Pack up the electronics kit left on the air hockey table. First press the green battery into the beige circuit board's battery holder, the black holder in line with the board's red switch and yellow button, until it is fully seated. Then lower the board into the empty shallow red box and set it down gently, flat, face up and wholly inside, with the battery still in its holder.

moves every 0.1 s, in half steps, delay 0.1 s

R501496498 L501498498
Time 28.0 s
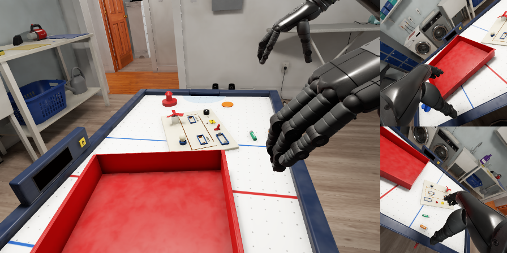C531 R562542404500600500402500518096t515488623i521606624m504606625r487607622l472604602e654529416 L538541299500600500598500482096t515512623i521394624m504394625r487393622l472396602e549500216

Rm500498500
Ri498500500m500481499r500489501l500498501
R501498496i496500500m500456485r500458494l502476507 L503498497
Ri495500500m502444462r502436467l506446496
Ri496500500m502457456r503447447l507438468
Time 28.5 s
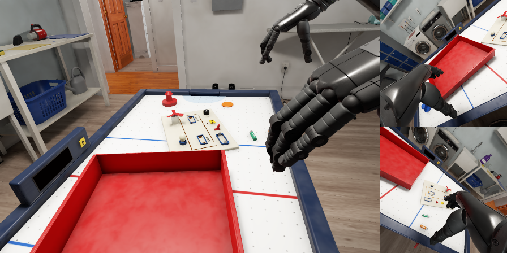C531 R562542404500600500402500518087t515488623i518605624m504574618r487580621l473591608e654528416 L538541299500600500598500482096t515512623i521394624m504394625r487393622l472396602e548500216

Rm502480467r502475452l504460454
Rm501495486
Rm500499493l501500485
Ri500497501m500500495r500500498l501500494
R497508501500498500500t500506501i500489501l501500496
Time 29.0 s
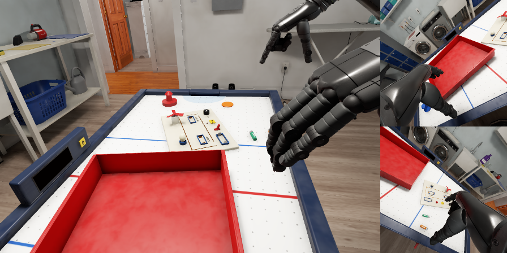C531 R562542404500600500402500518072t515488623i515605624m506543577r490540567l478539563e654529416 L538541299500600500598500482096t515512623i521394624m504394625r487393622l472396602e548500216

R492528506500494500500t500511502i500484500
R483552513500492500500t500512501i500486496
R474572519502488501500t500511499i500488488
R469584521502486501500t500510494i501488484
R469588523500484500500t500511487i501489487
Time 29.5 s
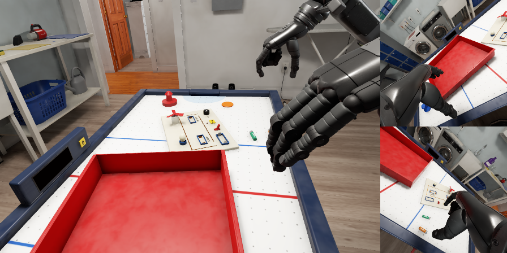C531 R557555408500600500401500510046t515502624i516583618m506543574r490540567l479539560e647546417 L538541299500600500598500482096t515512623i521394624m504394625r487393622l472396602e548500216

R471586522500484500500t501512484i501490494
R471588522502484501500t501510487i501490498
R474588521502486501500t501512493i500494500
R476586519500486500500t501510497i501496499
R483582513500490500500t499501499i500497499r500500499
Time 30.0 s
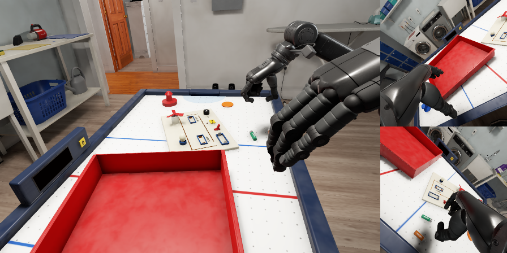C531 R549580414500600500400500496021t517520607i517569608m506543574r490540567l479539560e644563414 L538541299500600500598500482096t515512623i521394624m504394625r487393622l472396602e549500216

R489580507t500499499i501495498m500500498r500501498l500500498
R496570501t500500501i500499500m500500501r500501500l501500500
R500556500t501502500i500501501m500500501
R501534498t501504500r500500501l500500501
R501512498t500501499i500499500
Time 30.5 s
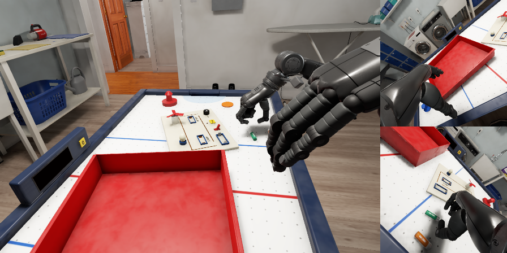C531 R547599416501600499400500493017t517523607i517567608m506543574r490541566l479539559e644572410 L538541299500600500598500482096t515512623i521394624m504394625r487393622l472396602e549500216

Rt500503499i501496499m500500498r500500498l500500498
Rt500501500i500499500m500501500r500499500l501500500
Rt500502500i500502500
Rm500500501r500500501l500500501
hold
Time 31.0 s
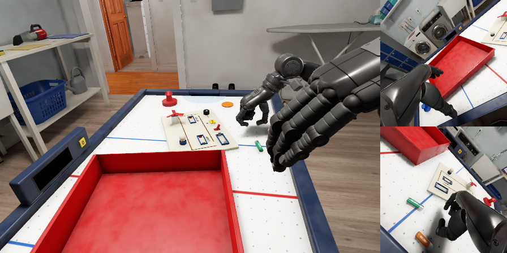C531 R547600416500600500400500493014t517526606i518567608m506544574r490540566l479539559e644573410 L538541299500600500598500482096t515512623i521394624m504394625r487393622l472396602e549500216

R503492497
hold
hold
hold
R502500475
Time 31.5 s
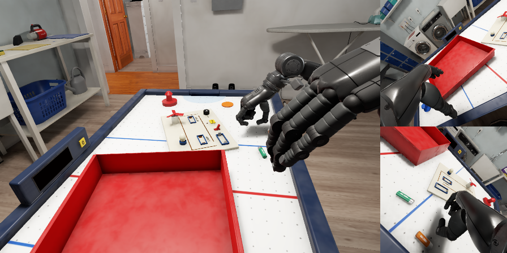C531 R547600416500600500400500493014t517527606i518568607m506543574r490540566l479539560e645572410 L538541299500600500598500482096t515512623i521394624m504394625r487393622l472396602e548500216

R504502451
R506504434
R507506424
R507506420500502500500
R506508422
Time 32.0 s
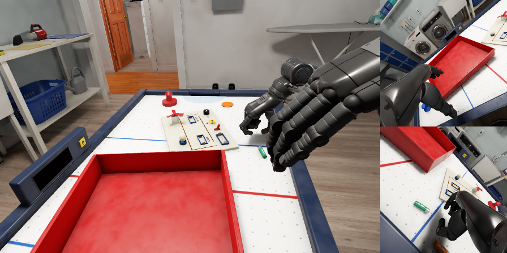C531 R548601401500600500400500493014t517527606i518568607m506543574r490540566l479539560e646575409 L538541299500600500598500482096t515512623i521394624m504394625r487393622l472396602e548500216

R504512440
R504516459
R503522478
R503526491
R501524496
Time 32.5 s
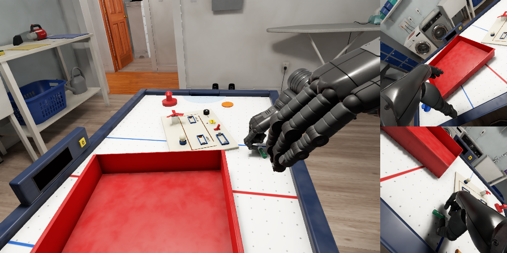C531 R549607389500600500400500494014t517527606i518568607m506543574r490540566l479539560e646579407 L538541299500600500598500482096t515512623i521394624m504394625r487393622l472396602e548500216

R501522498
R501512498
hold
R503498499
Ri499500501
Rt500502501i499498501
Rt500504501i500496501
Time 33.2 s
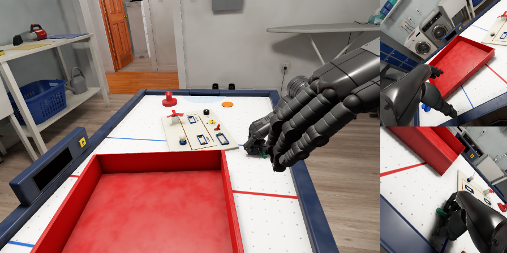C531 R549611389500600500400500494014t517527606i518568607m506543574r490540566l479539560e647581405 L538541299500600500598500482096t515512623i521394624m504394625r487393622l472396602e548500216

Rt500504500i500495500
Rt500503500i500495500
Rt500502500i500495500
Rt500502500i500495500
Rt500502500i500495500
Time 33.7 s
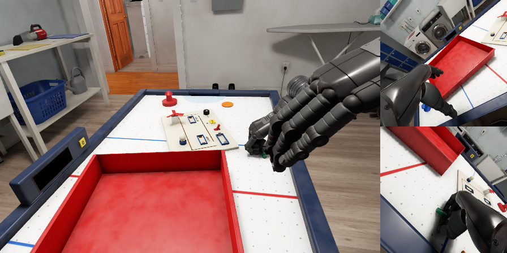C531 R549611389500600500400500494007t517531607i518562608m506543574r490540566l479539560e647581405 L538541299500600500598500482096t515512623i521394624m504394625r487393622l472396602e548500216

Rt500503500i500495500
Rt500503500i500495500
Rt500500499i500499499
Rt501502498i501497498m500500498r500500497l500500498
Rt501503497m500500497l501500497
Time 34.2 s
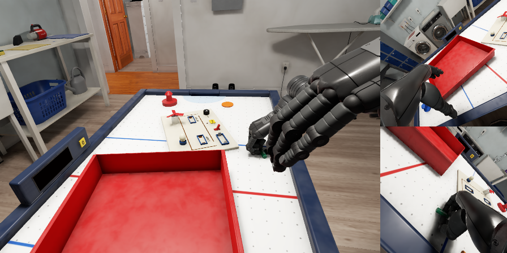C531 R549610389500600500400500494003t517533607i518558608m506543574r490540566l479539560e647581405 L538541299500600500598500482096t515512623i521394624m504394625r487393622l472396602e548500216

Rt501505498i501496499m500500497r500500497
R501498498i500496499m500500497r500500497l501501497
Rm500500497r500500497
Ri500495498m500500497l501501498
Rm500500497r500500497l500500498
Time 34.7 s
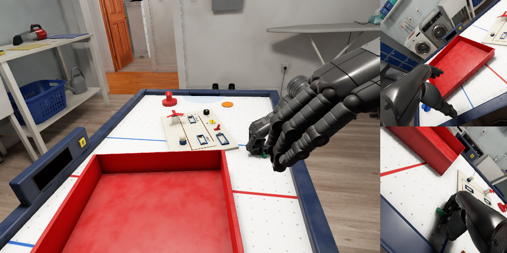C531 R549611389500600500400500494002t518534606i519558607m506543570r490540562l479540556e647581405 L538541299500600500598500482096t515512623i521394624m504394625r487393622l472396602e548500216

hold
R501490498m500500497r500501497l500500498
R501480498
R501472498m500500497r500501498l500501498
R500468500
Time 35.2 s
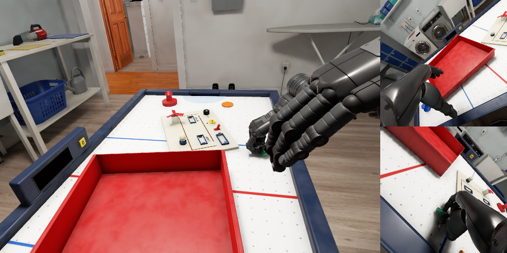C531 R549608389500600500400500494002t518534606i518558608m506543565r490541558l479540553e647580406 L538541299500600500598500482096t515512623i521394624m504394625r487393622l472396602e548500216

R490460505502498501500
R474454514502494501500m500501499r499501499l500501499
R455466527500490500500
R439486536498488499500
R433496540499488502500i501495498r500502499
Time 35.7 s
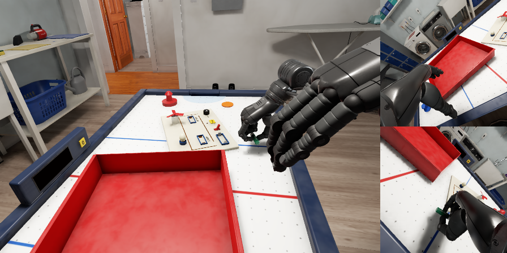C531 R543600393500600500401500490002t518534606i518558608m506544563r490542556l478542551e639576408 L538541299500600500598500482096t515512623i521394624m504394625r487393622l472396602e549500216

R433496540501488503500
R439498536502488501500
R446502532500490500500
R455504527499492502500
R463502521501494503500
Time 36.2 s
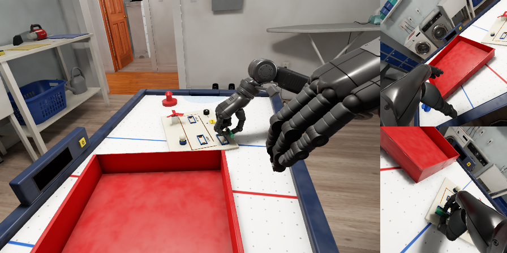C531 R525601404501600499403501478002t518534606i519558608m506544563r490543556l478542551e621577405 L538541299500600500598500482096t515512623i521394624m504394625r487393622l472396602e549500216

R480500510
R496498501502498501500
hold
hold
R500508500
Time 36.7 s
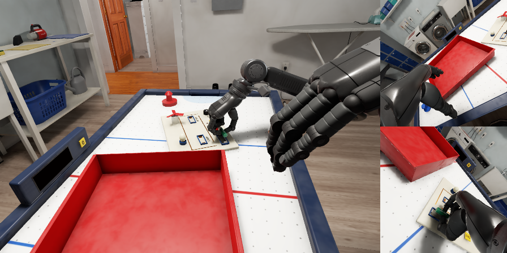C531 R521601407500600500403500475002t518534606i519558608m506544563r490543556l478542551e616577404 L538541299500600500598500482096t515512623i521394624m504394625r487393622l472396602e549500216

R497516501
R496518499
R499514497
hold
hold
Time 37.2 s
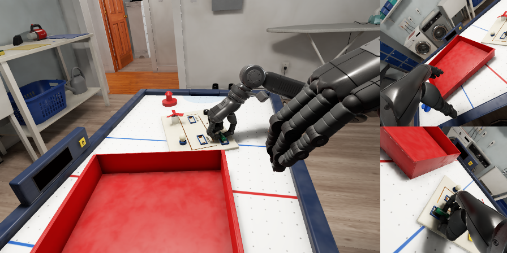C531 R520606407500600500403500475002t518534606i519558608m506544563r490543556l478542551e616578403 L538541299500600500598500482096t515512623i521394624m504394625r487393622l472396602e549500216

hold
Rt500502499i501497498
Rt499500500i500499500
Rt500499500i500501500
Rt500498500i499502500
Rt501497500i500502500
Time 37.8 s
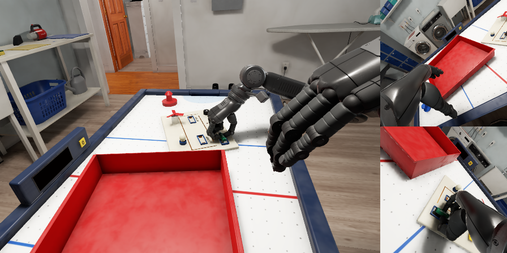C531 R520605407500600500403500475003t517533607i519558608m506544563r490543556l478542551e616578403 L538541299500600500598500482096t515512623i521394624m504394625r487393622l472396602e549500216

Rt500497500i499503500
R501498498t500497500i500505500m500500502r500499501l500499501
Rt500499500m500499506r500499502
Rm500498507r500498506l501498505
Rm500499507r500499504l501499504
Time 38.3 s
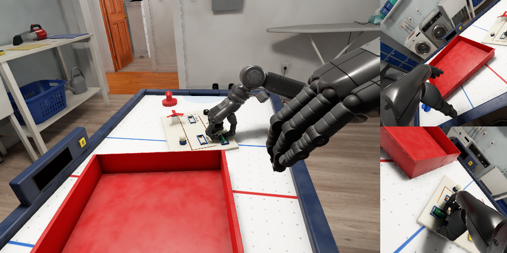C531 R520606407500600500403500475010t518529606i518564608m506544565r490542556l478541551e616578403 L538541299500600500598500482096t515512623i521394624m504394625r487393622l472396602e549500216

R503488499m500500505r500498507l501498504
R503474499m500501504r500499505l500499505
R501472498r500499505
R501484498r500500502
Rr500500501
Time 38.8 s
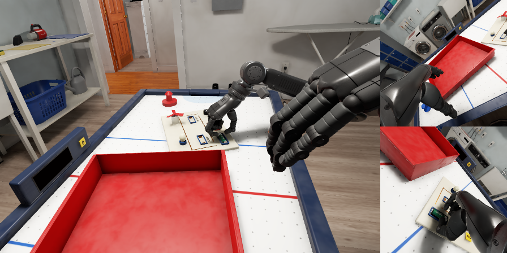C531 R520602407500600500403500475010t518529607i518565608m506543574r490540565l478539559e615577403 L538541299500600500598500482096t515512623i521394624m504394625r487393622l472396602e549500216

hold
Rl501500500
Rt500505500i500494500
hold
hold
Ri501494500
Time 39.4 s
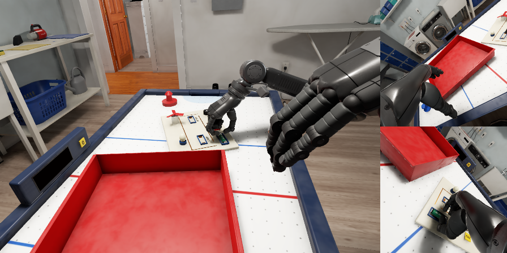C531 R520602407500600500403500475003t518533607i518560608m506544574r490540566l479539559e615577403 L538541299500600500598500482096t515512623i521394624m504394625r487393622l472396602e549500216

Rt500501500i501494500
Rt500501500
Rt500503500i501495499
Ri500496499
Rt500504500
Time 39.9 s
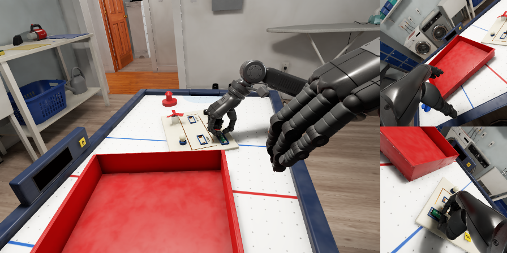C531 R520602407500600500403500475000t518536607i519553608m506544574r490540566l479539559e615577403 L538541299500600500598500482096t515512623i521394624m504394625r487393622l472396602e549500216

Rt500503500i500499500
R501500498t500504500
R501504498t500505500
R503506497t500502498i500497498
R503508497t500502498m500500498r500500498l500501498
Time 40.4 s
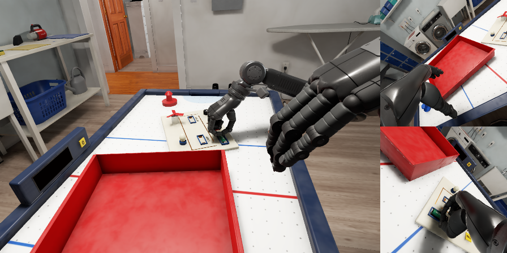C531 R520603407500600500403500475000t518540607i519552608m506544574r490540566l479539559e615577403 L538541299500600500598500482096t515512623i521394624m504394625r487393622l472396602e549500216

R501508498m500500497r500500497l500500498
R501508498m500500497l500500497
R503506499m500500497r500500497l500500498
Rt501505498i501495498m500500497r500501498
Rt501508496i501493496m500500497r500500497l501501498
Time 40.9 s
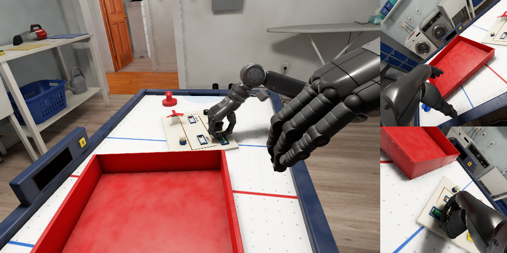C531 R520604407499600500403500475000t517540606i519551607m506544570r490540562l479539556e616578403 L538541299500600500598500482096t515512623i521394624m504394625r487393622l472396602e549500216

Rm500500497r500500497l501501498
Rm500500497r500500497l501501498
R501490496500502500500i498495498m500500497r500501497l500501498
R499470496m500500497l500500498
R493452495499510502500r500501498l500500498
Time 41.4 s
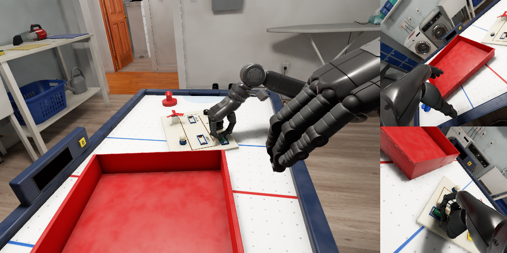C531 R520604407500600500403500476000t517541606i523549606m506544565r490541558l479541553e616578403 L538541299500600500598500482096t515512623i521394624m504394625r487393622l472396602e548500216

R487452494501524504500m500501498l500501498
R482458490500532506500i498495497r499501499
R481462489499536508500r499501499
R478464490499536508500
R474468489499536508500r500501499
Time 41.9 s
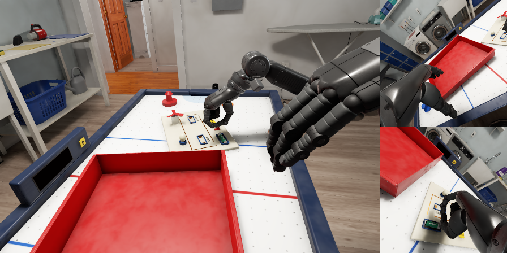C531 R515592405495600500400495501000t517541606i523549607m506545563r490542557l478542551e613576403 L538541299500600500598500482096t515512623i521394624m504394625r487393622l472396602e549500216

R475474487499536508500t501503499i497499500m500501498r500501498l500501499
R479482488498536506500t501501499i497501500m500500501r500501500l500500501
R480486491500536506500t500501499m500499503r500499502l501499502
R481492489499536508500m500499504r500499503l501498503
R482496490499536508500m500499503r500499503l501499503
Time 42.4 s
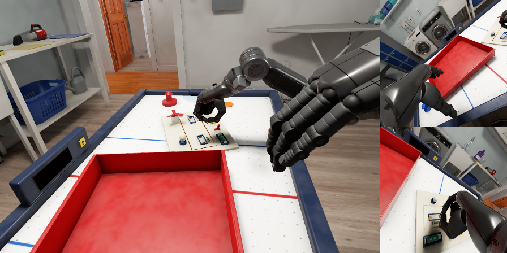C531 R508588403488599502407488535000t517540606i520551607m506544564r490542557l478541552e607577400 L538541299500600500598500482096t515512623i521394624m504394625r487393622l472396602e549500216

R481496489499536508500m500500502
R479496488500536506500m500500502r500500502
R479498488500536506500
R479500488499536508500
R479500488499536508500
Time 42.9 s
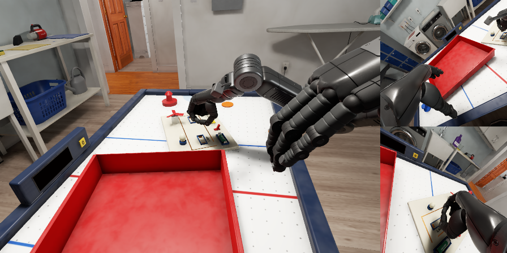C531 R502588401482598505425483564000t517540606i520551607m506544568r490542560l479541554e600580393 L538541299500600500598500482096t515512623i521394624m504394625r487393622l472396602e549500216

R479498488500536506500
R479498488500536506500
R479500488500536506500
R479500488499536508500
R477500488499536508500
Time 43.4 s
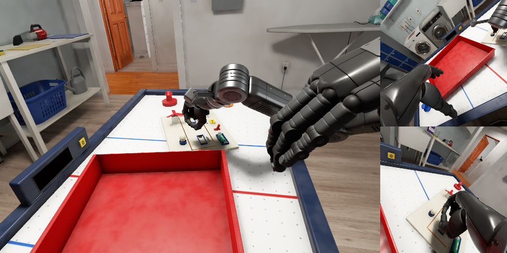C531 R495588399478597511453480586000t517540606i520551607m506544568r490542560l479541554e590581384 L538541299500600500598500482096t515512623i521394624m504394625r487393622l472396602e549500217

R479498488500536506500
R479498488500536506500
R479500488499538508500
R481498489500534506500
R482498490500528506500
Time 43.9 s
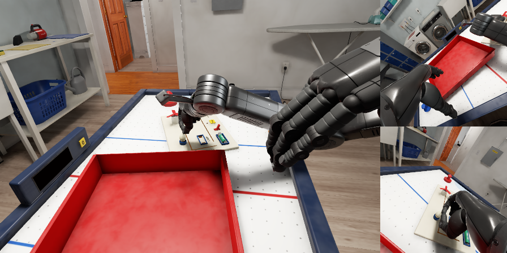C531 R490589396477596517483479596000t517540606i520551607m506544568r490542560l479541554e579578372 L538541299500600500598500482096t515512623i521394624m504394625r487393622l472396602e549500217

R486498491501522504500
R493498495499514502500
R497496497499508502500
hold
hold
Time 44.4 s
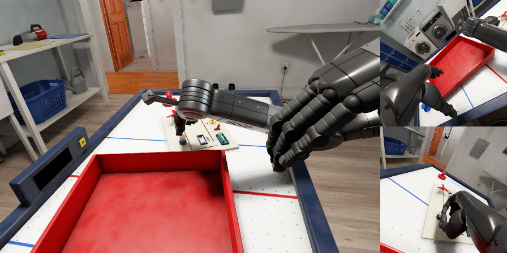C531 R486589395477595521501479598000t517540606i520551607m506544568r490542560l479541554e573573366 L538541299500600500598500482096t515512623i521394624m504394625r487393622l472396602e549500217

hold
Rt500500501i500500501m500500501
Rt501493509i498511512m499498512
Rt499474517i499533519m499505534r500499502l501499501
Rt499456516i503547515m499541553r500498503l501499502
Rt498459510i504538506m501556546r500499504l500499504
Rt499473502i503523498m502551524r500499503l500499504
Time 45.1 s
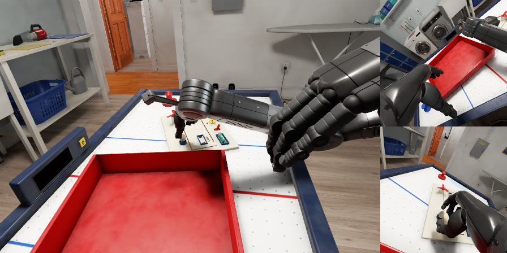C531 R486589395477595521501479598033t517517622i520583626m505548602r490541562l479540555e573573365 L538541299500600500598500482096t515512623i521394624m504394625r487393622l472396602e549500217

Rt499488498i502510497m499526503r500500502l500500502
Rt499494498m500515499r500500502l500500502
Rt500497499l500500501
Rm500506500
hold
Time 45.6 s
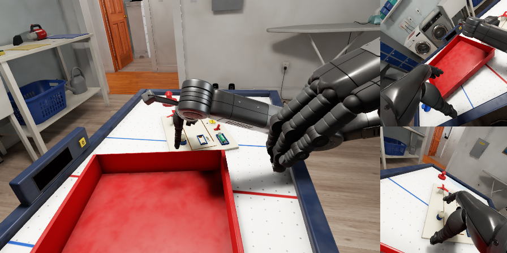C531 R486589395477595521501479598096t515489623i524603625m506603625r490540566l479539559e573573365 L538541299500600500598500482096t515512623i521394624m504394625r487393622l472396602e549500217

Ri500504499
hold
hold
hold
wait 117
R504522501498502495500t500502501i500498501m500498500
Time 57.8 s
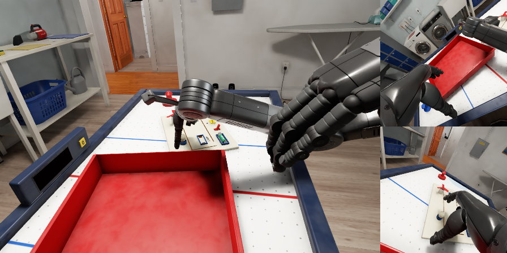C531 R486589395477595521501479598096t515488623i524606624m506606625r490540566l479539560e573573365 L538541299500600500598500482096t515512623i521394624m504394625r487393622l472396602e549500217

R506544502494506492500
R506550502496506492500
R504542499
R504538499499500497500
R503532499
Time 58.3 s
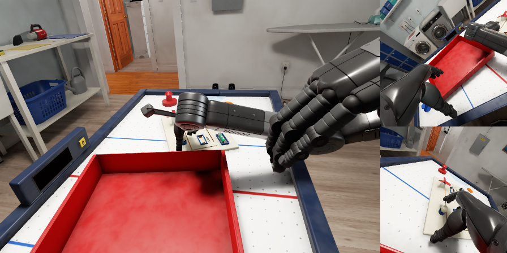C531 R487599396482597519504481598096t515490624i524603625m506604625r490540566l479539560e573575364 L538541299500600500598500482096t515512623i521394624m504394625r487393622l472396602e549500217

R503518499
hold
hold
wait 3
Rt500506501i500496500m500495500
Ri500496500
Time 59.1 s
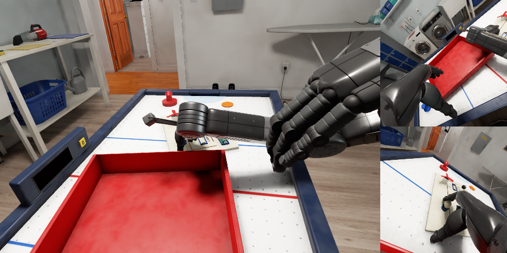C531 R487604396483597518503482598096t515490624i524603625m506604625r490540566l479539560e573576363 L538541299500600500598500482096t515512623i521394624m504394625r487393622l472396602e549500217

Rt500506500i500497500m500495500
Rt499504500i500505499m500495500
Rt500499500m500495500
Rm500495500
Ri500504499m500495500
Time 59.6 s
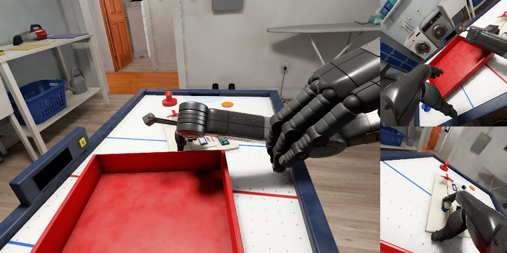C531 R487604396483597518503482598088t515495624i523601626m506596625r490540566l479539560e573576363 L538541299500600500598500482096t515512623i521394624m504394625r487393622l472396602e549500217

Rt500502500m500499500
Rt500515502i500496501m500494500r500500498l500500499
Rt500529501i499488503m500488499r500500497l501500497
Rt501538500i499483504m500482499
Rt501535499m500481498r500500497l501501497
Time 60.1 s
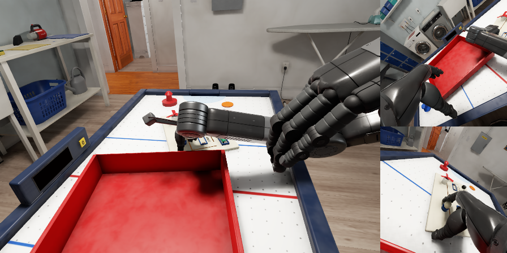C531 R487604395483597518503482598083t515498625i523597627m506595625r490540564l479539558e573576363 L538541299500600500598500482096t515512623i521394624m504394625r487393622l472396602e549500217

R502498501502502501500m500480498r500500497l501501497
hold
Rt503534498r500500497l500500498
Rl500500498
hold
R503494499t503534499r500501497l500501498
R504484499503502499500e496488505
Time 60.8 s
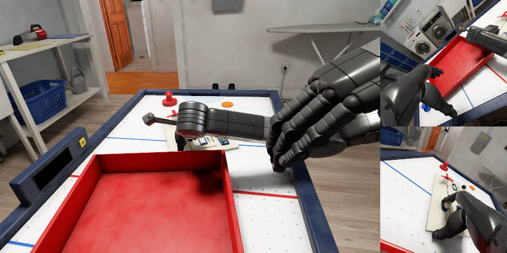C531 R487604395483597518503482598081t515499625i524595628m506594625r490540559l479540553e573576363 L538541299500600500598500482096t515512623i521394624m504394625r487393622l472396602e549500217

R507476498502502494500
R508472496502502494500r499501499l500501499
R512470491501502490500
R516466491504504482500i498495500m501478497r500501499l500501499
R518462490503504478500
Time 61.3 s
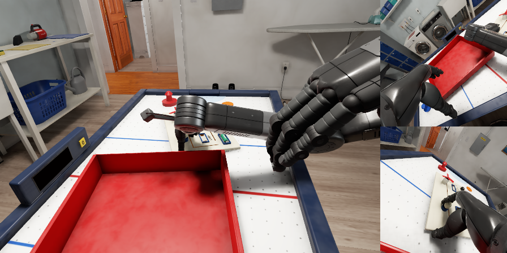C531 R489600395489598518503482598078t516501625i524592628m505595626r490542557l478541551e572573364 L538541299500600500598500482096t515512623i521394624m504394625r487393622l472396602e549500217

R520464490502504475500
R520460492503504478500
R518464491505504480500t497531498i499494501m501478497r499501500
R513472494505502487500
R508484496505500491500
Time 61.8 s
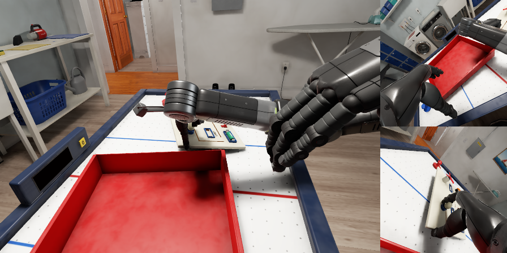C531 R494591393509598518503481598076t518502626i524592628m505595626r490542556l478542551e567565361 L538541299500600500598500482096t515512623i521394624m504394625r487393622l472396602e549500217

R504490499506500496500
R503494499t497531498m502477497
hold
hold
R503494497
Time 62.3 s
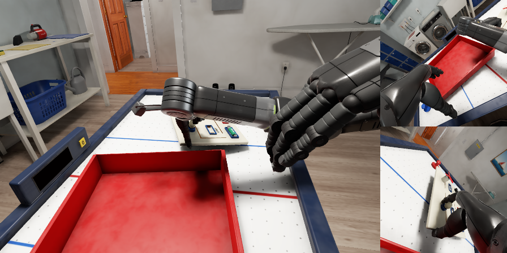C531 R495590393512597519503481598076t516502626i524592628m506595626r490543556l478542551e567563360 L538541299500600500598500482096t515512623i521394624m504394625r487393622l472396602e549500217

R503496497507500498500
hold
hold
hold
R510484497504492499500
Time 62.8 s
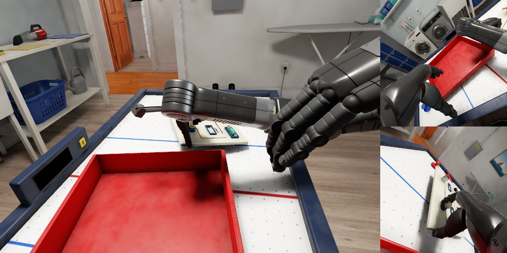C531 R495590393512597520503480598076t515502626i524592628m506596626r490543556l478542551e567564360 L538541299500600500598500482096t515512623i521394624m504394625r487393622l472396602e549500217

R514474496504482499500
R516466497504474499500
R519460494503468497500
R520454492503464497500
R520454490504464499500
